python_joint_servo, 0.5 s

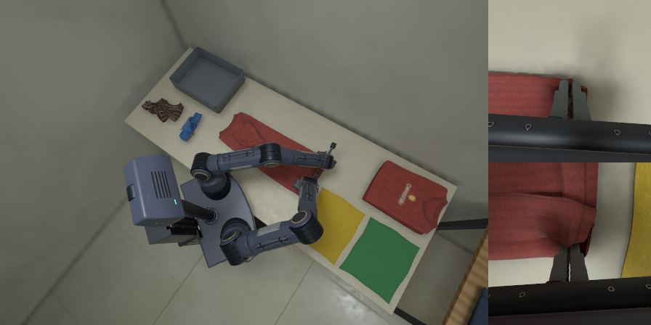R joints -5 57 11 96 -42 41 17, 474 -70 46, -2 4 -100, 51 -86 -5, 2. L joints -26 81 -20 50 -27 47 68, 685 43 47, 34 25 -91, 50 -86 -5, 3. Torso joints 550. Base. Camera 236 -224 1341, 1 33 -94, 91 -40 -13
right.servo_j([-0.091, 0.999, 0.194, 1.668, -0.742, 0.717, 0.296])
right.gripper.move(0.002)
left.servo_j([-0.455, 1.420, -0.354, 0.864, -0.475, 0.815, 1.194])
left.gripper.move(0.003)
torso.move(0.550)
base.move(0.000, 0.000, 0.000)

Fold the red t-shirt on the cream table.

right.servo_j([-0.152, 0.882, 0.270, 1.709, -0.646, 0.828, 0.318])
right.gripper.move(0.003)
left.servo_j([-0.487, 1.226, -0.377, 1.063, -0.489, 0.824, 1.151])
left.gripper.move(0.004)
